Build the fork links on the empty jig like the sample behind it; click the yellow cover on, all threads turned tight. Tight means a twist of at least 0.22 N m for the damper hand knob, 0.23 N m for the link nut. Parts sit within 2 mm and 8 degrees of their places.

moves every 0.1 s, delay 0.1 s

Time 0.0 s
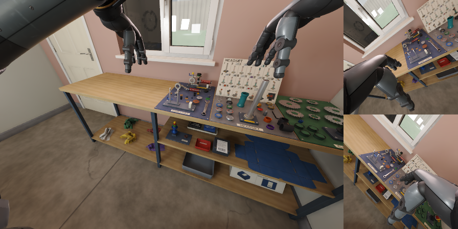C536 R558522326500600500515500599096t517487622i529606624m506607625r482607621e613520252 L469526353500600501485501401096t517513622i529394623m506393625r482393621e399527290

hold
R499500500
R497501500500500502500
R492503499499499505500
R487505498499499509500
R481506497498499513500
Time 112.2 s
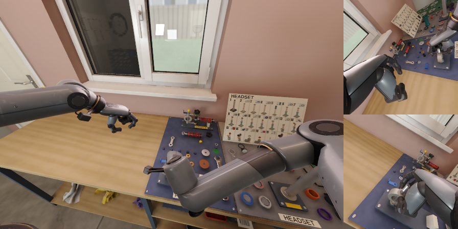C536 R497628319481598505517498599007t516529607i525561609m506545563r486543557e589558294 L450589342500600500421501438013t517475608i526433609m506456575r487460567e381532254

hold
R500501499t502504499i500495497
Rt501500500i500499500
Rt500499500i500501500
Rt500498500i500502500
Rt500497500i500502500
Rt500496501i500502500
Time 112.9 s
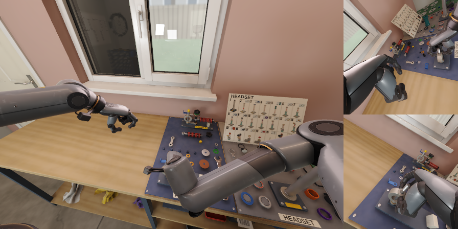C536 R497628319481598505517499599010t517528607i525563609m506545563r486543557e589558294 L450589342500600501421501438013t517475608i526433609m506456575r487460567e381532254

Rt500496500i501506499m500499504r500499504
Rt500498500m500500506r500499505
Ri500503500m500501507r500499505
Rt501500500m500500506r500499505
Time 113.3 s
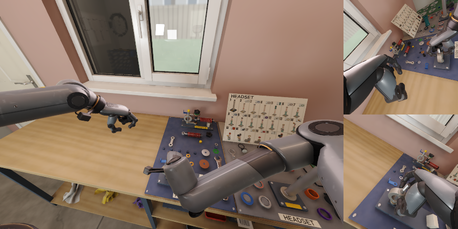C536 R497628319481598505517498599016t516524607i526569608m506544567r487542561e589558294 L450589342500600501421501438013t517475608i526433609m506456575r487460567e381532254

R500495500m500500505r500499505
R500488500m500499504r500499504
R501480500500500499500
R501474501m500500502
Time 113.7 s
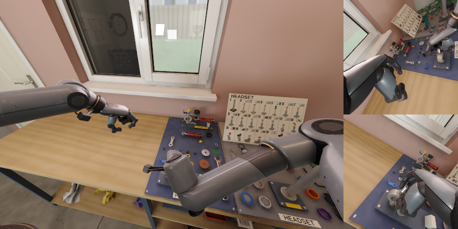C536 R497625319481598505517498599016t517524607i526568609m506544573r487541566e590557294 L450589342500600501421501438013t517475608i526433609m506456575r487460567e381532254

R502469505500500498500m500500501e503479497
R505466510499500497500e503476495
R509467517499500496500e506476493
R514470525499500496500
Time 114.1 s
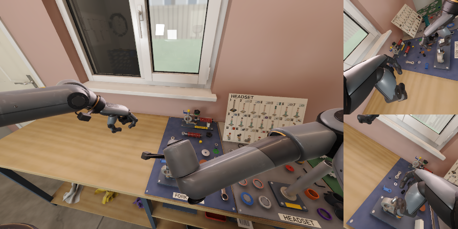C536 R499612322485599504517499599016t517524607i526568609m506544575r487540566e591549292 L450589342500600501421501438013t517475608i526433609m506456575r487460567e381532254

R517477531499500496500
R518487533499500496500
R516497529
R511504521500501499500
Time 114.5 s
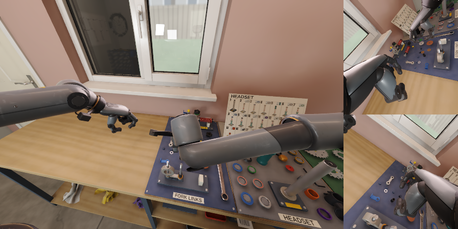C536 R506604336491600502516499599016t517524607i526568609m506544575r487540566e595543289 L450589342500600501421501438013t517475608i526433609m506456575r487460567e381532254

R507506512
hold
R501501501
hold
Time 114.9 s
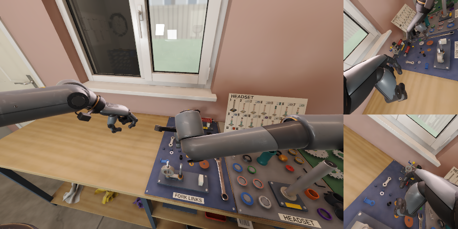C536 R508605339491600503517499598016t517524607i526568609m506544575r487540566e596544288 L450589342500600501421501438013t517475608i526433609m506456575r487460567e381532254

hold
Rt500500501i500502502m500500501
Rt500494508i501509510m500501512r500499505
Rt499481515i502523515m500510531r500501525
Rt500471514i502530512m500538546r499527550
Rt500470507i502525505m500560537r496554550
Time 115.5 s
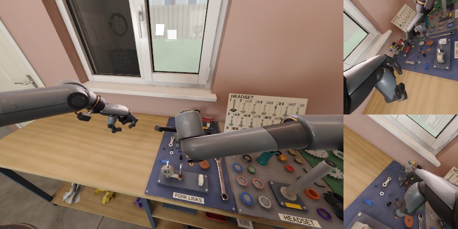C536 R508605339491600503517499598036t517513619i527584623m506547596r487538581e596544288 L450589342500600501421501438013t517475608i526433609m506456575r487460567e381532254

Rm500546520r495564529
Ri501506499m500528503r497538508
Rt500497499i500503499m500512499r498519498
Rr499509498
